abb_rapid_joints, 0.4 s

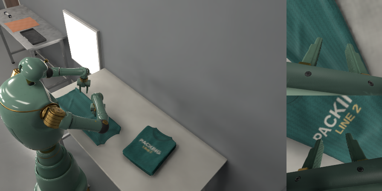R joints 57 25 -75 96 90 -106 52, 429 -80 90, 2 7 -100, -74 67 3, 46. L joints 57 32 -62 74 103 -116 -58, 494 243 89, -16 0 -99, 74 -67 -12, 47. Torso joints 401. Base. Camera -224 -1188 1496, 53 51 -68, 72 -69 5
T_ROB_R: MoveAbsJ [56.7,25.1,-74.6,96.4,90.1,-105.6,51.5], vmax, fine, tool0;
T_ROB_R: g_MoveTo 45.7;
T_ROB_L: MoveAbsJ [57.3,32.1,-61.9,73.7,103.0,-116.3,-58.1], vmax, fine, tool0;
T_ROB_L: g_MoveTo 47.4;
Set_torso [401.1];
Set_base [0.0,0.0,0.0];

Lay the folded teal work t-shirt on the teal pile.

T_ROB_R: MoveAbsJ [55.8,20.7,-78.6,101.8,85.5,-107.5,75.6], vmax, fine, tool0;
T_ROB_R: g_MoveTo 49.7;
T_ROB_L: MoveAbsJ [57.0,28.3,-63.0,76.2,102.6,-117.6,-65.1], vmax, fine, tool0;
T_ROB_L: g_MoveTo 51.4;
